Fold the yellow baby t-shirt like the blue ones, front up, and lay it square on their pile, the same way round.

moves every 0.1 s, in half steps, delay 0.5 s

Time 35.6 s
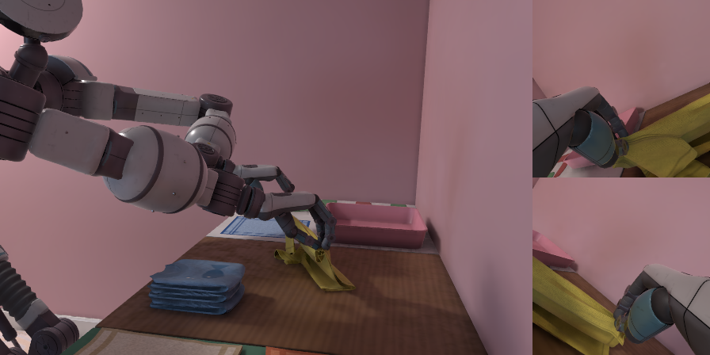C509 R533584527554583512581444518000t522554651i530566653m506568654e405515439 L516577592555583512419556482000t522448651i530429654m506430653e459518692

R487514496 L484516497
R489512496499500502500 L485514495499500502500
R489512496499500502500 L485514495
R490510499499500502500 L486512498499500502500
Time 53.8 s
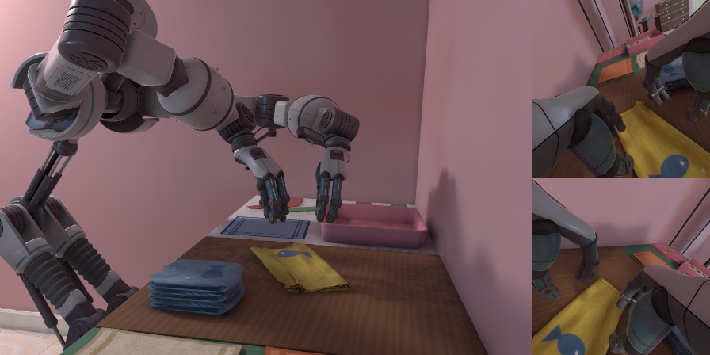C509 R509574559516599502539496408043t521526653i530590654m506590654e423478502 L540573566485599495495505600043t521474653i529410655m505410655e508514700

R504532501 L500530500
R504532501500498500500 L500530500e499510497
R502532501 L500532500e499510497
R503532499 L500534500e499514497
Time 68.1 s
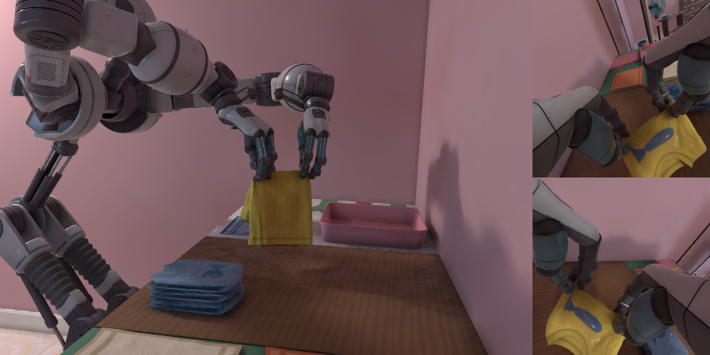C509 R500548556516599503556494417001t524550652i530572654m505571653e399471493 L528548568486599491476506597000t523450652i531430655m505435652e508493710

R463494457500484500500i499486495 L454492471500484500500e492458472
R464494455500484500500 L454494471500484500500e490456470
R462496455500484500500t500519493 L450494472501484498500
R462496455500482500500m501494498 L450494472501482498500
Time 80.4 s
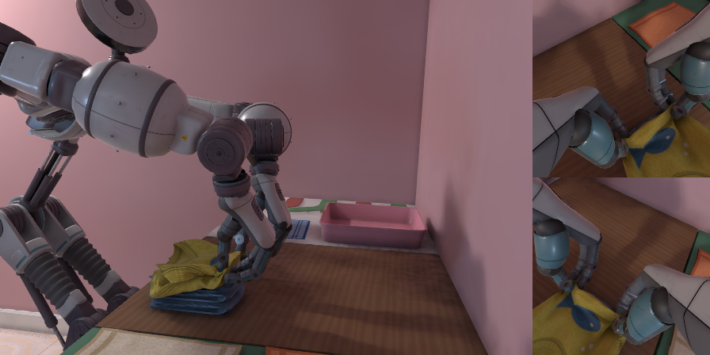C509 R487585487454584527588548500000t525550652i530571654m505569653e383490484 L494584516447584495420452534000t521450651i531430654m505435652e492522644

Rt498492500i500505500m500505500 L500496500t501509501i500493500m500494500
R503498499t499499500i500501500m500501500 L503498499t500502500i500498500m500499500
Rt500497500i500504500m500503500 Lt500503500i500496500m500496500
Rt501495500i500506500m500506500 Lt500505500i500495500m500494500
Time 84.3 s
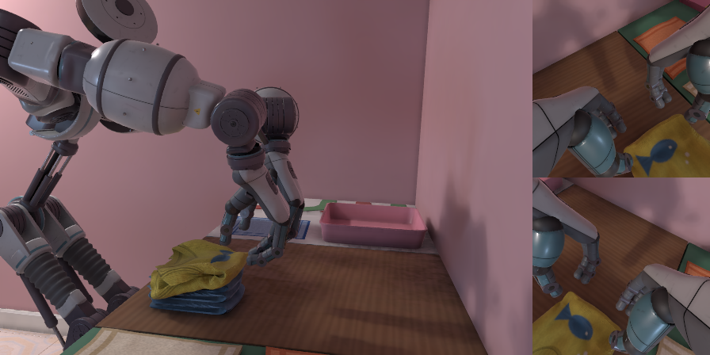C509 R493572485456586526589546500038t521529653i530587655m506587654e385486485 L501572516449586493418454534038t521471653i530413654m506413654e493514645

R499482497499500491500 L499482504497500491500
R499486497498500493500 L499486504499500491500t500501500
R499488497498500493500 L499490504500502494500
R501492498500500494500 L499492502499500496500
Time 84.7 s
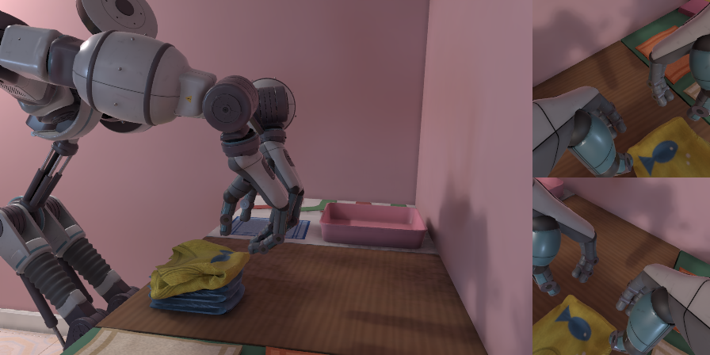C509 R493567484462589524592540499038t521529653i530587655m506587654e380486484 L501567516455589492415460535038t521471653i530413654m506413654e495510647

R499496497 L500494500499500496500
hold
R500500500 L500500500
hold
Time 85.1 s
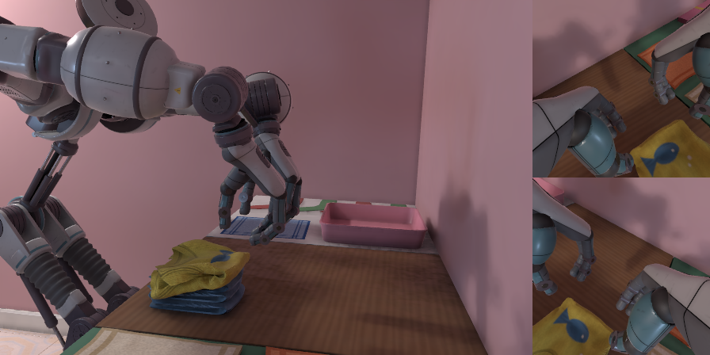C509 R494563483468592523594534499040t521528653i530588655m506588654e375486483 L501563517461592491413467535040t522472653i530412654m506412654e496508648

hold
R498500499 L499500502
R497498497499498497500 L499500504500502500500
R495498494499496496500 L498498508499504497500
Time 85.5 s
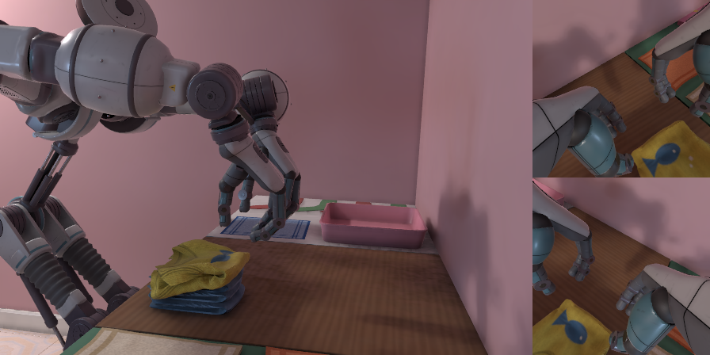C509 R494562483470592523595532499040t521528653i530588655m506588654e374487483 L501562517464593491412469536040t522472653i530412654m506412654e496507649

R494498492499494496500 L497498510499504496500
R490498491500494494500 L498498512498506493500
R489498488500492494500 L495500515498508493500e510490522
R488498486499490491500 L496498520498508493500
R486498485499488489500 L495496522497510491500
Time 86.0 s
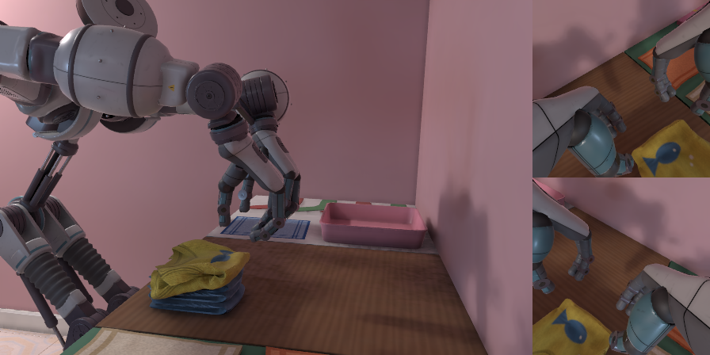C509 R493562482471593522595530500040t521528653i530588655m506588654e373487483 L501562518464593491412470537040t522472653i530412654m506412654e496507650

R484498483499486489500 L495498522497512491500
R483498480499486489500 L495498524497512489500
R481498480500486487500 L494498525497514489500
R479498479500484487500 L494498527495514488500
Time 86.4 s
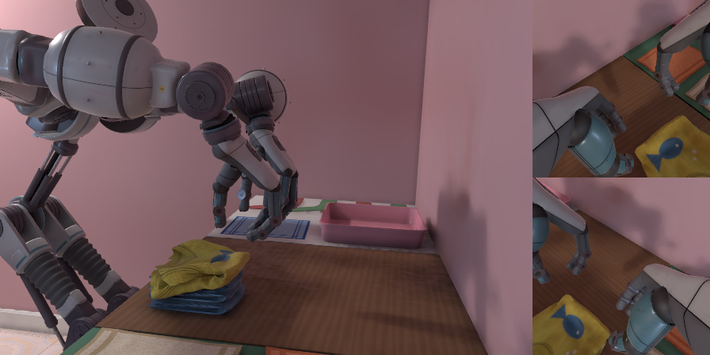C509 R491562480474594520597525505040t521528653i530588655m506588654e370489482 L500562521468594491413475542040t521472653i530412654m506412654e498505654

R479498479500484487500 L493496529495514488500
R480498477498482485500 L492496531498514487500
R478498476498482485500 L492498531498516487500e512486537
R479496475498482485500 L492498531496516486500
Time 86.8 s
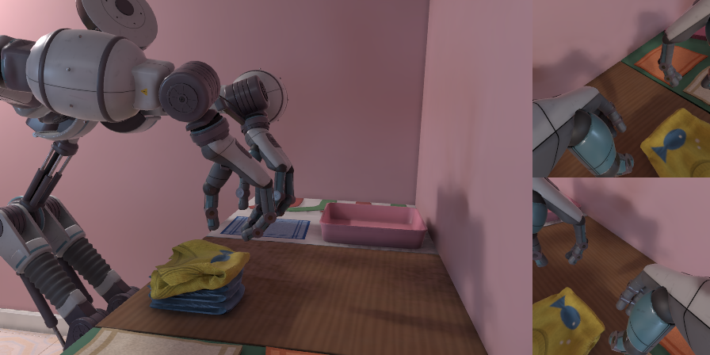C509 R488562476480597517597517515040t521528653i530588655m506588654e364492482 L500562526476597492415483550040t521472653i530412654m506412654e501504661

R479496475500482485500 L492498531496516486500
R478498476500482485500 L492498531495514488500
R478498476498484487500 L494498532495514488500
R478498476498484487500 L493498529495516488500
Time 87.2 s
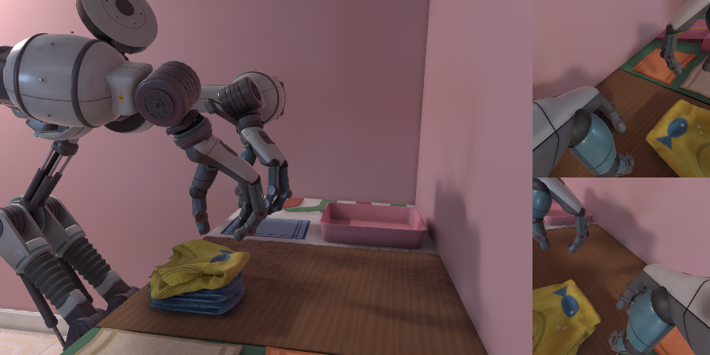C509 R484561471489598514596507528040t521528653i530588655m506588654e358496481 L498561533484598491420493559040t521472653i530412654m506412654e504503669

R480496477500482487500 L493498529498516487500
R480498477500484487500 L493498529498514487500e506488535
R482500478500484487500 L496498528497512489500
R481500480500486487500 L494498525497512491500
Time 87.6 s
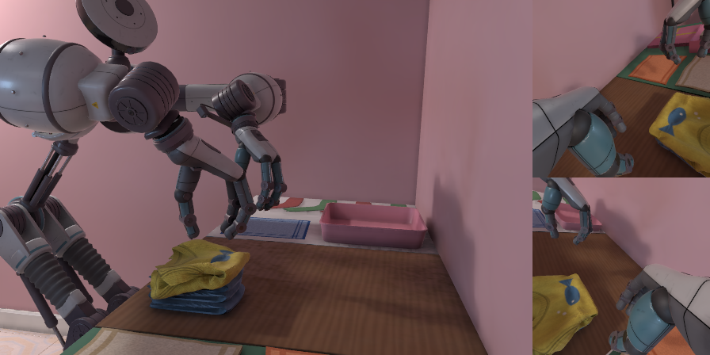C509 R480561466498599513592497540040t521528653i530588655m506588654e353499481 L497561539493599489427503568040t521472653i530412654m506412654e506502677

R483498482499486489500 L495500524497512491500
R486498483499488491500 L493498523497512491500
R488498484499490491500 L495498522499510491500
R488500486500490492500 L497500518498508493500
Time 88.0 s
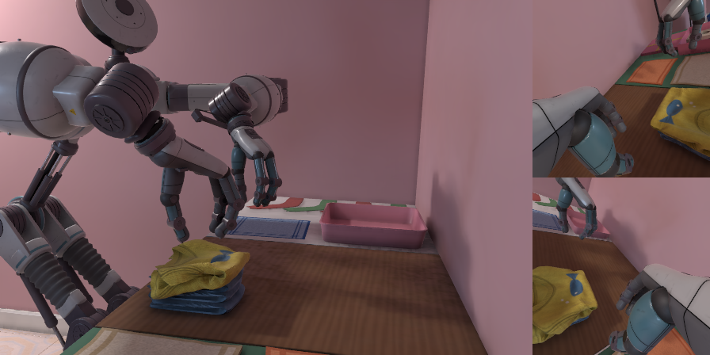C509 R476560461506599512585488551040t521528653i530588655m506588654e350501481 L496560545502599487435511575040t521472653i530412654m506412654e507500685

R489500488500492494500 L498500514497506495500
R493502489499494496500 L499500510499506496500
R495500494 L498500508
R497500497500496500500 L499500504501502498500
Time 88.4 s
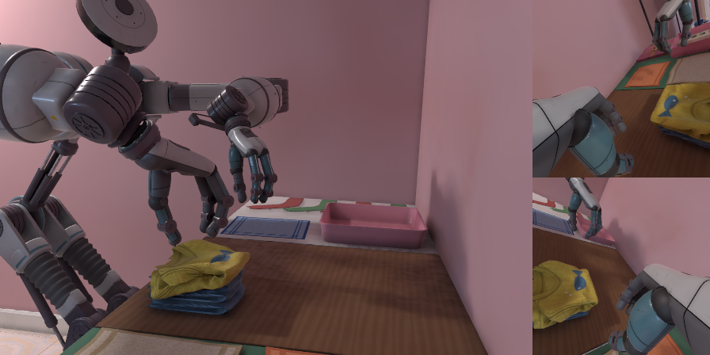C509 R473560457513598512579483558040t521528653i530588655m506588654e349502482 L495560550508598484442517580040t521472653i530412654m506412654e508501691

R496500499500498500500
hold
hold
hold
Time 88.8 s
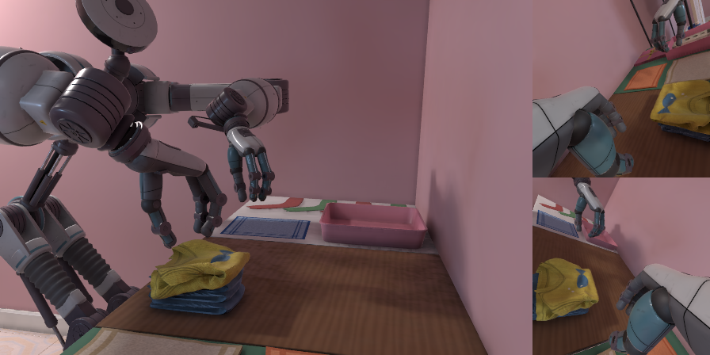C509 R471559455516598513576479562040t521528653i530588655m506588654e349502482 L495560552510598483446520582040t521472653i530412654m506412654e508501695

R500502500
R498504499501498498500
R494508500501494498500
R489510503503492499500
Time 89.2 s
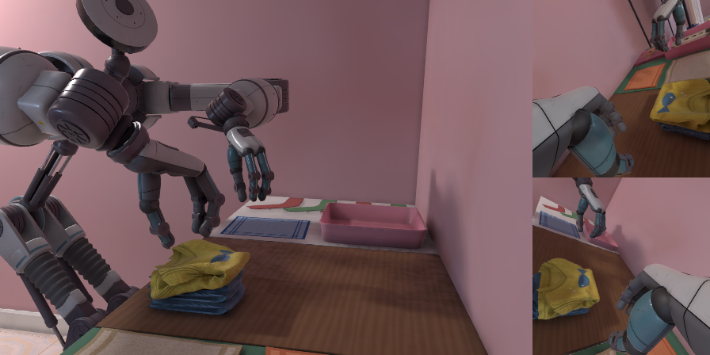C509 R471559455516598513575479562040t521528653i530588655m506588654e349502482 L495560552511598483447520582040t521472653i530412654m506412654e508501695

R486512504503492499500
R482516503505490497500 L499500502
R482520505505488497500
R480522504505486497500
R479524506506484495500
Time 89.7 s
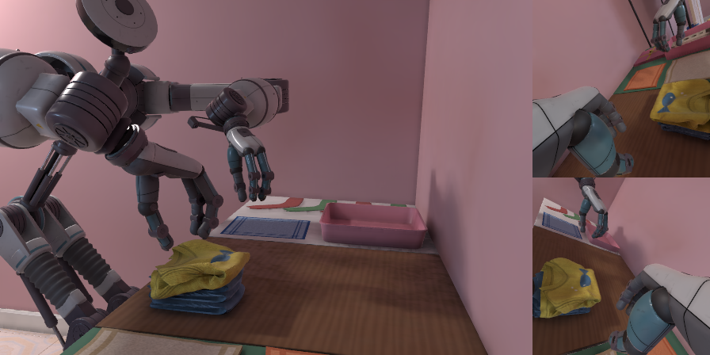C509 R470561455516598514573478565040t521528653i530588655m506588654e349502482 L495560552511598483447520582040t521472653i530412654m506412654e508501695

R479526506506484495500
R479530506506482495500
R477532506508482496500
R479532506508482496500
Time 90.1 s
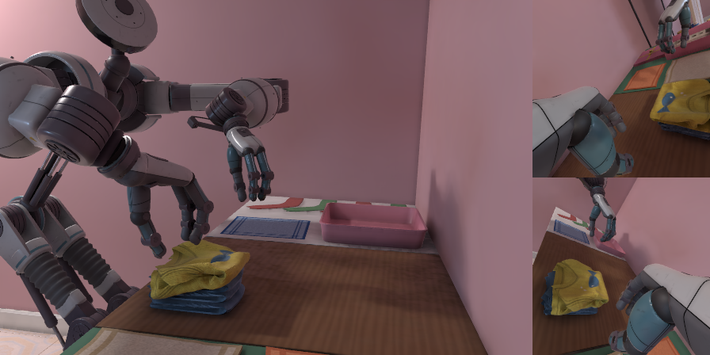C509 R466565456517597519567475570040t521528653i530588655m506588654e349503481 L495560552511598483447520582040t521472653i530412654m506412654e508501695

R483532507506480495500
R486532506506480495500e534506498
R486534506508480496500e534508498 Le500494500
R487534507508480496500e540508498
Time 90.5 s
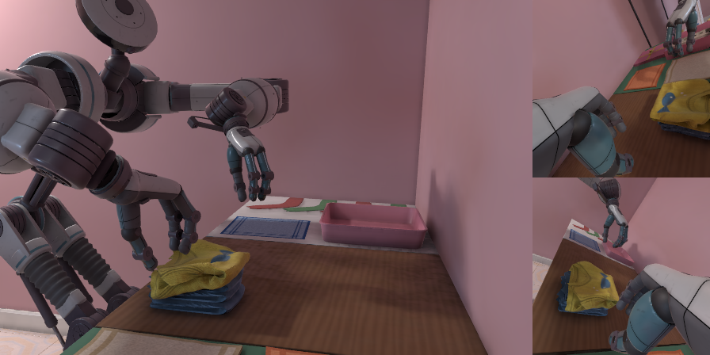C509 R461571458518595526556469576040t521528653i530588655m506588654e351504481 L495560552511598483447520582040t521472653i530412654m506412654e508501695

R492532506506480495500
R494534506505484497500
R495534509504486499500e532520499
R497532510504488499500e525526499
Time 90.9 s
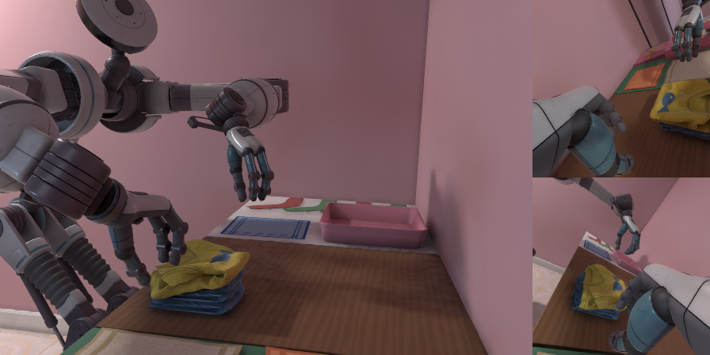C509 R457577460517593533544463582040t521528653i530588655m506588654e357505481 L495560553511598483446520582040t521472653i530412654m506412654e508501695

R496532511504490499500e523522499
R500528515504492499500e519520500
R502526515504492499500e518518502 L500500500
R502524513503492499500e514516502
